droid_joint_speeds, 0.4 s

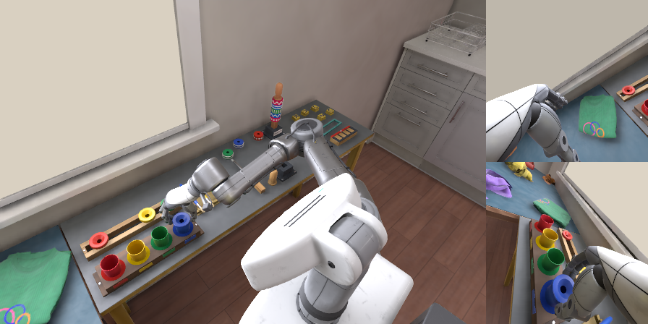R joints 66 56 -74 132 46 -62 53, 550 -66 85, 1 -3 -100, 72 69 -1, 53, tips 13 14 134, 26 84 135, 7 84 136, -11 44 65. L joints 39 85 -3 124 81 -93 45, 548 423 338, 0 0 -100, -100 0 0, 104, tips 9 10 133, 25 -112 135, 7 -113 135, -11 -113 131. Torso joints 629. Base. Camera 21 223 895, 49 -53 -69, -71 -70 3

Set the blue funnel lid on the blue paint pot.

[0.00, 0.00, 0.00, 0.00, 0.00, 0.00, 0.00, 0.43, -0.001, -0.013, 0.001, 0.000, 0.010, 0.000, 0.000, 0.010, 0.000, 0.000, 0.000, 0.000, 0.00, 0.00, 0.00, 0.00, 0.00, 0.00, 0.00, 0.00, 0.000, 0.000, 0.000, 0.000, 0.000, 0.000, 0.000, 0.000, 0.000, 0.000, 0.000, 0.000, 0.000, 0.000, 0.000, 0.000]
